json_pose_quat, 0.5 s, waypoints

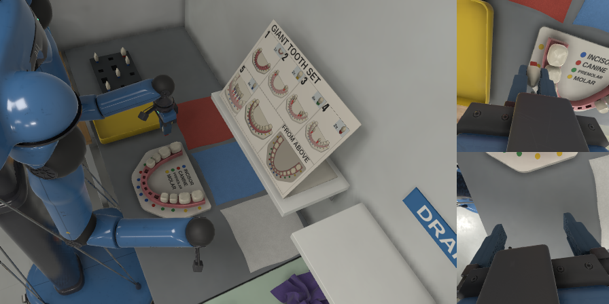R 340 -263 139, 2 36 -93, 100 -5 0, 94. L 398 177 123, 0 1 -100, 14 -99 -1, 21. Base. Camera 163 -695 1252, 30 50 -81, 92 -38 10
{"right": {"position": [0.340, -0.263, 0.139], "rotation": [0.125, -0.714, -0.676, -0.132], "gripper": 0.094}, "left": {"position": [0.398, 0.177, 0.123], "rotation": [0.003, -0.997, -0.072, -0.002], "gripper": 0.021}, "base": [0.000, 0.000, 0.000]}

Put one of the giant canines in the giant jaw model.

{"right": {"position": [0.340, -0.264, 0.139]}, "left": {"position": [0.330, 0.031, 0.121], "rotation": [0.000, -0.973, 0.231, -0.001], "gripper": 0.000}}
